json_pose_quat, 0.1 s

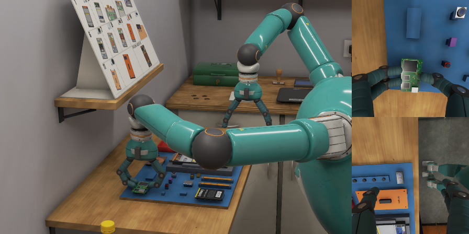R 324 -146 985, 0 1 -100, -100 0 0, 126, tips 0 -75 146, 12 74 147, -12 74 147. L 565 255 919, 4 0 -100, -100 0 -4, 31, tips 0 26 130, 12 -22 130, -12 -23 130. Base. Camera 89 1681 1602, 24 -92 -30, -97 -25 -2
{"right": {"position": [0.324, -0.146, 0.985], "rotation": [0.005, -0.708, 0.706, 0.005], "gripper": 0.126, "thumb": [0.000, -0.075, 0.146], "index": [0.012, 0.074, 0.147], "middle": [-0.012, 0.074, 0.147]}, "left": {"position": [0.565, 0.255, 0.919], "rotation": [0.012, -0.707, 0.707, -0.014], "gripper": 0.031, "thumb": [0.000, 0.026, 0.130], "index": [0.012, -0.022, 0.130], "middle": [-0.012, -0.023, 0.130]}, "base": [0.000, 0.000, 0.000]}

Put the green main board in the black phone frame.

{"right": {"position": [0.324, -0.146, 0.986]}, "left": {"position": [0.558, 0.236, 0.942], "rotation": [0.015, -0.707, 0.707, -0.019], "gripper": 0.027, "thumb": [0.000, 0.024, 0.129], "index": [0.012, -0.020, 0.130], "middle": [-0.012, -0.020, 0.130]}}
